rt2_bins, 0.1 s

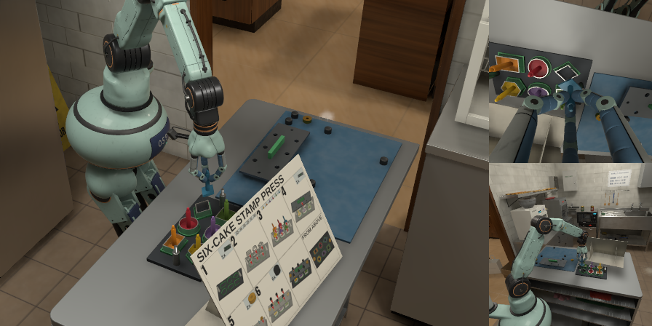R 376 -359 139, 0 2 -100, 49 87 2, 6, tips 0 -10 146, 10 5 147, -10 6 146. Base. Camera 859 -1611 1211, -23 76 -61, 95 30 2

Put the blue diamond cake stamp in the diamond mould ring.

0 127 127 123 128 128 129 255 128 128 128 128 128 128 128 128 128 128 128 128
